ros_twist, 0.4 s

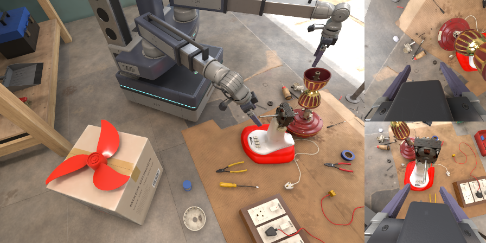R 606 -321 373, 45 26 -86, 48 -88 -1, 80. L 793 170 339, 0 0 -100, 0 -100 0, 80. Camera 609 -874 1060, -33 48 -81, 89 44 -10

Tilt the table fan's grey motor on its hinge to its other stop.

right_twist: {linear: {x: 0.060, y: 0.043, z: 0.031}, angular: {x: 0.11, y: -0.20, z: -0.03}}
right_gripper: {position: 0.080}
left_twist: {linear: {x: 0.000, y: 0.000, z: 0.000}, angular: {x: 0.00, y: 0.00, z: 0.00}}
left_gripper: {position: 0.080}
